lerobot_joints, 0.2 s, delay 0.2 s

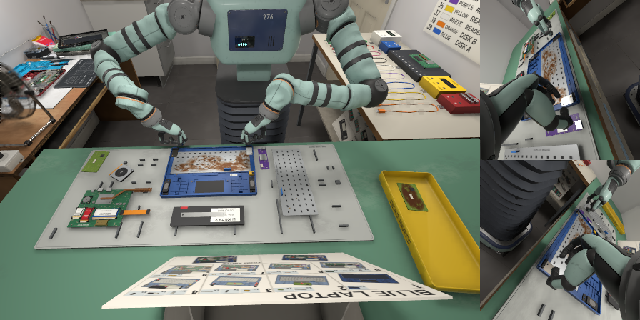R joints 18 72 -23 118 115 -82 -31, 358 -291 46, 0 -15 -99, 4 99 -15, 13, tips 15 21 90, 14 58 92, 5 36 62. L joints 55 35 -64 121 71 -85 48, 351 -12 47, -4 10 -99, -40 91 11, 13, tips 14 -22 90, 14 -58 92, 5 -37 63. Torso joints 241. Base. Camera 928 -59 581, -68 -1 -73, 1 100 -1
{"right_j1.pos": 18.3, "right_j2.pos": 72.1, "right_j3.pos": -23.4, "right_j4.pos": 117.6, "right_j5.pos": 114.8, "right_j6.pos": -81.9, "right_j7.pos": -30.6, "right_grip.pos": 16, "right_thumb_x.pos": 14.6, "right_thumb_y.pos": 21.3, "right_thumb_z.pos": 90.2, "right_index_x.pos": 14.2, "right_index_y.pos": 57.8, "right_index_z.pos": 91.7, "right_middle_x.pos": 5.2, "right_middle_y.pos": 36.4, "right_middle_z.pos": 62.2, "left_j1.pos": 55.4, "left_j2.pos": 34.7, "left_j3.pos": -64.1, "left_j4.pos": 120.8, "left_j5.pos": 71.3, "left_j6.pos": -84.9, "left_j7.pos": 48.0, "left_grip.pos": 16, "left_thumb_x.pos": 13.9, "left_thumb_y.pos": -21.7, "left_thumb_z.pos": 90.0, "left_index_x.pos": 14.4, "left_index_y.pos": -58.0, "left_index_z.pos": 91.8, "left_middle_x.pos": 5.0, "left_middle_y.pos": -36.6, "left_middle_z.pos": 62.6, "t1.pos": 241.3, "forward.pos": 0.0, "left.pos": 0.0, "turn_left.pos": 0.0}

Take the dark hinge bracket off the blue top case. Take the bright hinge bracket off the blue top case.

{"right_j1.pos": 18.3, "right_j2.pos": 72.1, "right_j3.pos": -23.4, "right_j4.pos": 117.6, "right_j5.pos": 114.7, "right_j6.pos": -81.8, "right_j7.pos": -30.6, "right_grip.pos": 16, "right_thumb_x.pos": 14.6, "right_thumb_y.pos": 21.2, "right_thumb_z.pos": 90.1, "right_index_x.pos": 14.2, "right_index_y.pos": 58.0, "right_index_z.pos": 91.7, "right_middle_x.pos": 5.2, "right_middle_y.pos": 36.4, "right_middle_z.pos": 62.6, "left_j1.pos": 60.0, "left_j2.pos": 32.3, "left_j3.pos": -65.5, "left_j4.pos": 113.8, "left_j5.pos": 82.4, "left_j6.pos": -80.4, "left_j7.pos": 26.4, "left_grip.pos": 16, "left_thumb_x.pos": 13.8, "left_thumb_y.pos": -21.6, "left_thumb_z.pos": 90.0, "left_index_x.pos": 14.3, "left_index_y.pos": -57.7, "left_index_z.pos": 91.0, "left_middle_x.pos": 5.0, "left_middle_y.pos": -36.7, "left_middle_z.pos": 62.7, "t1.pos": 241.3, "forward.pos": 0.0, "left.pos": 0.0, "turn_left.pos": 0.0}
